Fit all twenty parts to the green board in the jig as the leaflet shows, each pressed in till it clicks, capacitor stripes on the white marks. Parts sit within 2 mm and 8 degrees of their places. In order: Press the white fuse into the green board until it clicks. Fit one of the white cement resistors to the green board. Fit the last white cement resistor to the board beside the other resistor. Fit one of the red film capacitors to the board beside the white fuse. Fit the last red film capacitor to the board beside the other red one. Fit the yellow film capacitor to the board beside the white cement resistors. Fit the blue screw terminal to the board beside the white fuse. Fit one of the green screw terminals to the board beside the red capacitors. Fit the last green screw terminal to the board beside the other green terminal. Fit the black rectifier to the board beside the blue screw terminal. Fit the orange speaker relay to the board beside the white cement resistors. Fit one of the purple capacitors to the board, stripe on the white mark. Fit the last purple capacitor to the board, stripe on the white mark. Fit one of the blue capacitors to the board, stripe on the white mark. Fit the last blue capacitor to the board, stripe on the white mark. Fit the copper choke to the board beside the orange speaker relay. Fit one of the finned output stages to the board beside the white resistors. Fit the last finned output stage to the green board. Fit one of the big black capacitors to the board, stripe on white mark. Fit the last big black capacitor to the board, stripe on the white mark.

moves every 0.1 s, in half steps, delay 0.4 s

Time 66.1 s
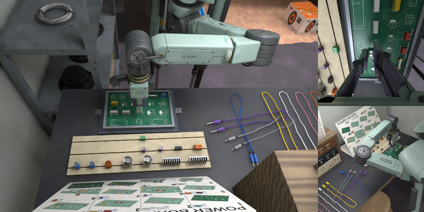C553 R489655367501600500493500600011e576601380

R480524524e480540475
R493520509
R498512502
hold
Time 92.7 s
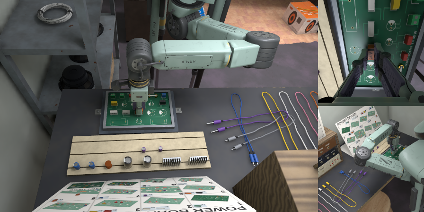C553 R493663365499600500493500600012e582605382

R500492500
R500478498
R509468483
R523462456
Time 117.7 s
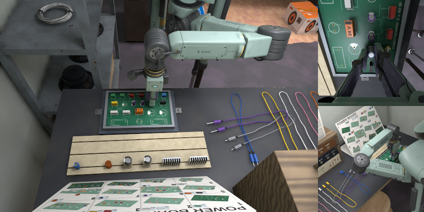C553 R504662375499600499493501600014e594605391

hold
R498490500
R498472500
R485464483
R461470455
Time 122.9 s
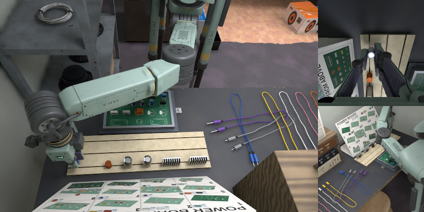C553 R449658315500600500492500600013e522609367

R551500601504502500500
R551500601
R551502599
R549502597
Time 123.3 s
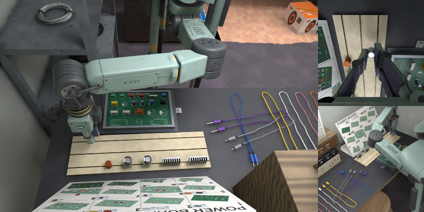C553 R460654336500600499492501600013e546602369

R547502593
R542506583
R530516560
R519524541
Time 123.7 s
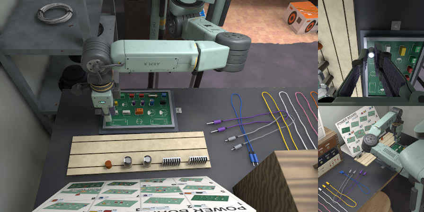C553 R471654357499600499493501600013e561599374

R509522519
R502516506
R500508500
hold
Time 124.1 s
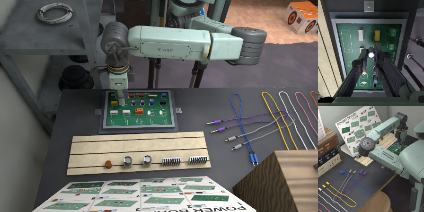C553 R478656372500600499493501600013e569599377

hold
R500500500
R500502500498500500500
R500504500
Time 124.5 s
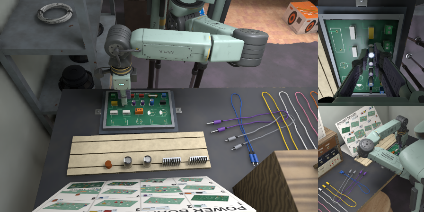C553 R479659373500600500493500600013e569600377

R500506500
R500510500
R500512500
R500512500
R500510500
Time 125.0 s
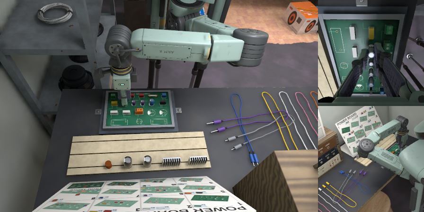C553 R479660373500600499493501600013e569600377

R500512500
R500516500
hold
R500514500
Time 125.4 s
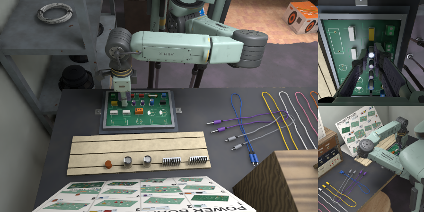C553 R479662373500600499493501600013e569601377

R500506500
R500500500
hold
hold
R500500500500500500514
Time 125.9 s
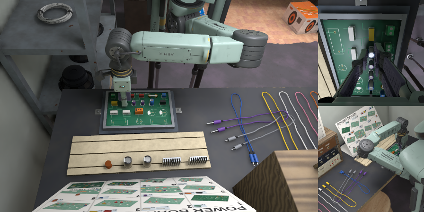C553 R479662373500600499493501600013e569601377

hold
hold
hold
R500496500
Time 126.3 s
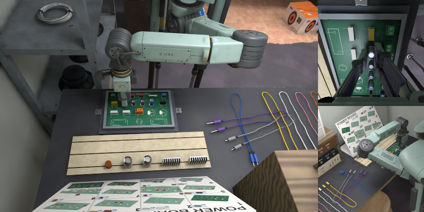C553 R479662373500600499493501600014e569601377

R500482500
R500466494
R495462460
R490470422
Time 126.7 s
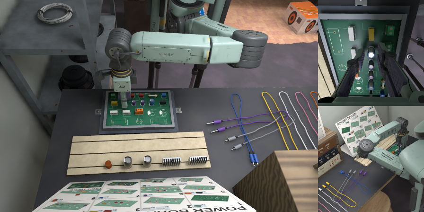C553 R479662373500600499493501600027e569601377

R489484399
R486494389
R486500385500498500500
R484502389
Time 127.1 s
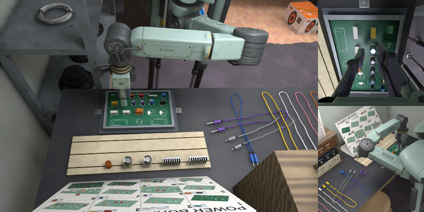C553 R478656368500600499493501600027e568599377

R486502389
R486502389
R486504393
R487508407
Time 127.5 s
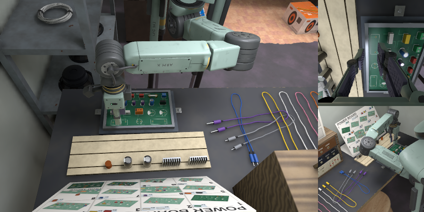C553 R476654348500600501493499600027e562601374

R491516428
R493524452
R496522478
R497516492
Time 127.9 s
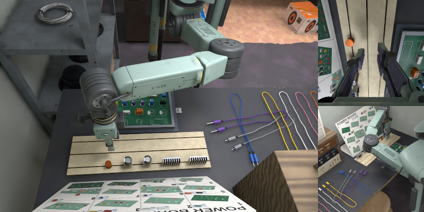C553 R473655323500600501492499600027e548606368

hold
R500502500
hold
hold
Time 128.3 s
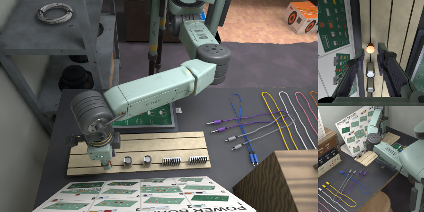C553 R472659314500600501493499600027e544608367

R500514500
R500528500500500502500
R500528500
R500514500
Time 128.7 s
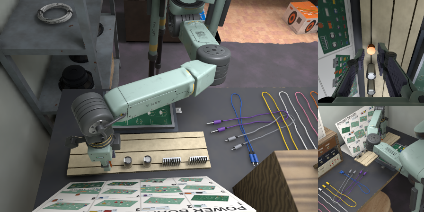C553 R472659314500600500493500600027e545608367

hold
R500502500
R500502500
hold
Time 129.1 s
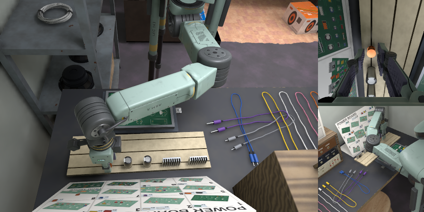C553 R472664314499600500493500600027e546611367

hold
hold
R500500500500500500473
hold
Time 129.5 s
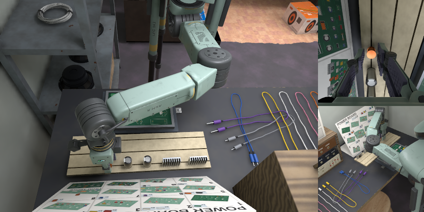C553 R472664314499600500493500600027e546611367

hold
hold
hold
hold
hold
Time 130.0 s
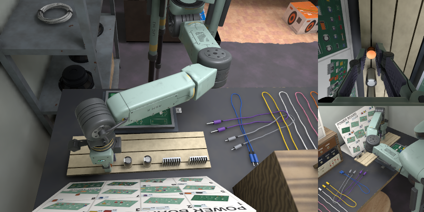C553 R472664314499600500493500600017e546611367

hold
hold
hold
R500490500
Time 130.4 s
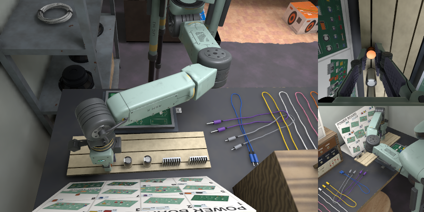C553 R472664314499600500493500600016e546611367

R500474500
R509464517
R526464548
R542474575
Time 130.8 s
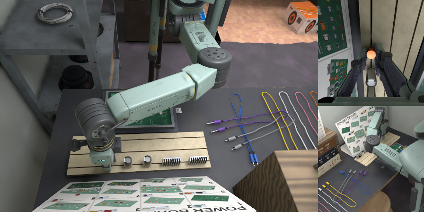C553 R472663314499600500493500600016e546611367

R549486591
R551496597502502498500
R551500599
R551502595
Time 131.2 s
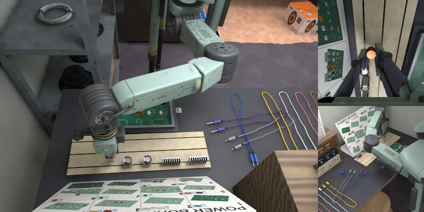C553 R476657323499600499493501600016e554606370

R546502587
R537506572
R528512554
R516516533
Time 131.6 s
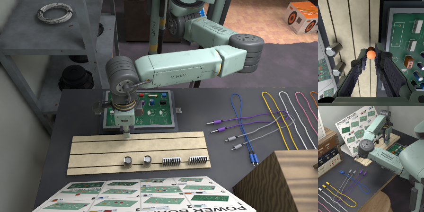C553 R487656343499600498493501600016e571603377

R507516516
R502512504
hold
hold
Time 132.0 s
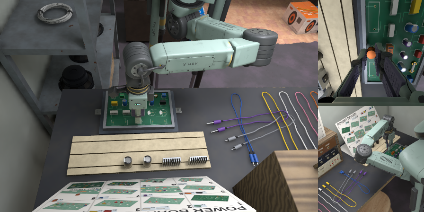C553 R493658355500600499494501600016e580603382

hold
R500500498502500500500
R500502498
R500504500
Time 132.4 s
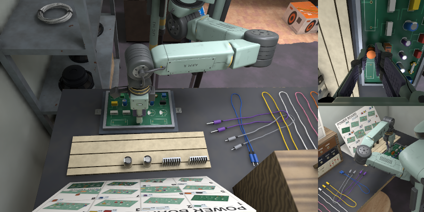C553 R493660355500600500493500600016e580603381

R500506500
R500508500
R500512500
R500512500
R500512500
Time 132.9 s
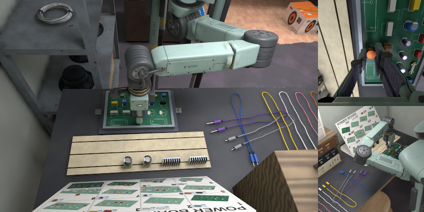C553 R493660355500600501493499600016e580604381

R500512500
R500516500
hold
hold
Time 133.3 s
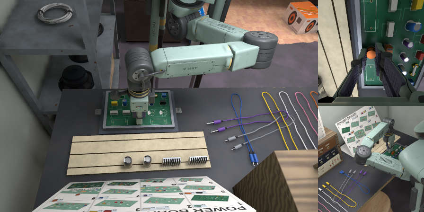C553 R493662355500600501493499600016e580605381

R500508500
R500502500
R500500500
hold
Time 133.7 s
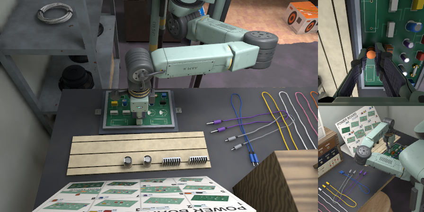C553 R493663355499600500493500600016e580605381

hold
R500500500500500500510
R500500500500500500508
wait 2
R500490500
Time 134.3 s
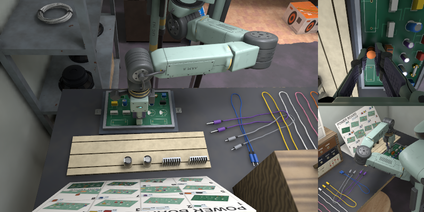C553 R493663355500600500493500600016e580605381

R500474500
R511462485
R531460458
R549468430
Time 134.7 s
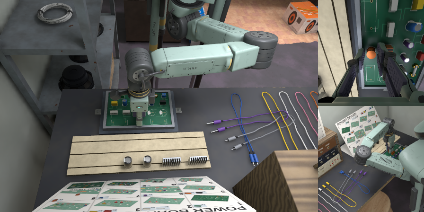C553 R493662355500600500493499600026e580604381

R558484418
R564496411
R564502411500498498500
R560502413498498498500
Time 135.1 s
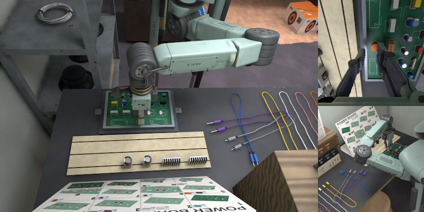C553 R497655350500600500493499600024e582603383

R556502420
R549502430
R536506449
R522508466
